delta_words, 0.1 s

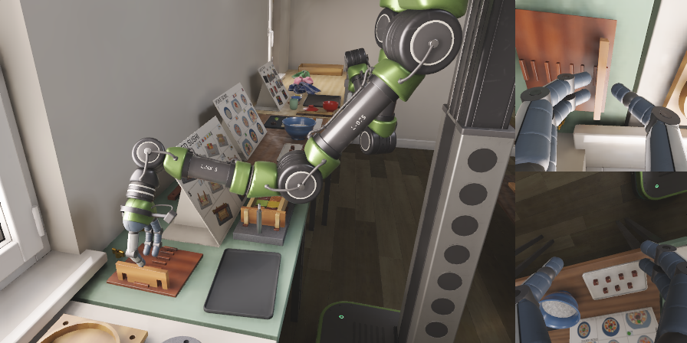R 406 415 1548, 0 100 0, -41 0 -91, 92, tips 0 -55 145, 12 54 147, -12 54 147. L -262 542 719, 0 100 0, -26 0 -97, 24, tips 0 21 146, 12 -20 147, -12 -20 147. Base. Camera 1428, 0 41 91, 100 0 0

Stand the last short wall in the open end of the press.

R right 0 open 1t500500500i500500500m500500500 L down 16 away 1 close 1t500500500i500500500m500500500 B500500500
